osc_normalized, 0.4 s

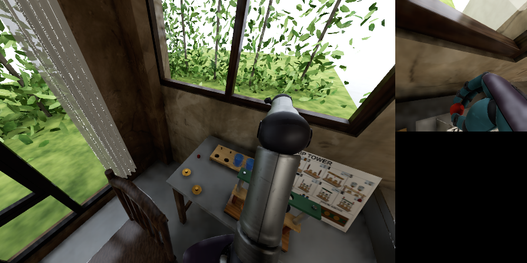R 530 -401 1068, 0 0 -100, 16 -99 0, 15, tips 15 31 124, 24 60 125, 6 61 125, -10 43 56, -22 42 50. Base. Camera 28 140 1529, 78 -11 -62, -14 -99 0

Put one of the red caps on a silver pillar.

[-0.549, 0.003, 0.197, 0.001, -0.001, 0.393, 1.00, 0.000, 0.000, 0.000, 0.000, 0.000, 0.000, 0.000, 0.000, 0.000, 0.000, 0.000, 0.000, 0.000, 0.000, 0.000, 0.000, 0.000, 0.000]
